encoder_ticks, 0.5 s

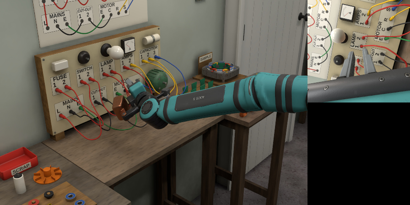R joints 14 9 105 -132 41 22, 862 -314 210, 72 -69 10, -22 -36 -91, 19. Base. Camera 294 852 723, 34 -84 -41, -93 -37 -3
2208,2149,3239,550,2517,2301,19,0,0,2048

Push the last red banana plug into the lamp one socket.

2199,2046,3264,912,2354,2243,40,0,0,2048
